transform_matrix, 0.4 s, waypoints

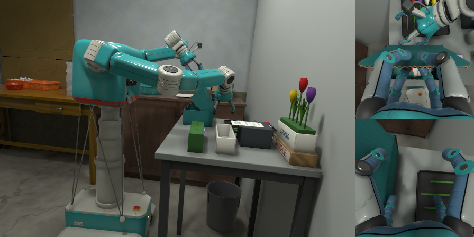R 611 -27 872, 10 67 -73, 76 -53 -38, 110, tips 0 -62 123, 61 0 123, 0 61 123, -61 0 123. L 474 -35 1027, 67 -6 -74, 44 -77 46, 19, tips 0 16 123, 17 0 123, 0 -17 123, -17 0 123. Base. Camera 444 -1220 1043, -5 98 -21, 100 7 6
right matrix: 0.645 0.757 0.104 0.611 0.516 -0.531 0.672 -0.027 0.564 -0.380 -0.733 0.872; gripper: 0.110; thumb: 0.000 -0.062 0.123; index: 0.061 0.000 0.123; middle: 0.000 0.061 0.123; ring: -0.061 0.000 0.123
left matrix: 0.599 0.442 0.668 0.474 0.638 -0.768 -0.064 -0.035 0.485 0.464 -0.742 1.027; gripper: 0.019; thumb: 0.000 0.016 0.123; index: 0.017 0.000 0.123; middle: 0.000 -0.017 0.123; ring: -0.017 0.000 0.123
base: 0.000 0.000 0.000

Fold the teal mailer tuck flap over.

right matrix: 0.645 0.757 0.103 0.611 0.515 -0.531 0.673 -0.027 0.565 -0.381 -0.732 0.872; index: 0.062 0.000 0.123; middle: 0.000 0.062 0.123; ring: -0.062 0.000 0.123
left matrix: 0.587 0.430 0.685 0.473 0.641 -0.765 -0.069 -0.035 0.495 0.480 -0.725 1.027; gripper: 0.000; thumb: 0.000 0.008 0.123; index: 0.008 0.000 0.124; middle: 0.000 -0.008 0.124; ring: -0.010 0.000 0.123
